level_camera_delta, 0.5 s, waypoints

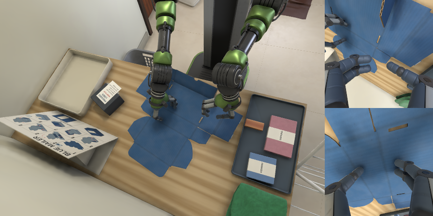R -143 864 355, 15 98 -10, 68 -3 73, 70, tips 0 -44 144, 12 43 145, -12 43 146. L 59 787 290, -47 87 -15, 86 41 -29, 30, tips 0 24 130, 12 -23 130, -12 -23 130. Base. Camera 884, -17 90 39, 98 19 0

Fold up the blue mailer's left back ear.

R501511505501500500497t500504500i500501502m500500500 L470564416507475497501t500500500i500500500m500500500 B500500500
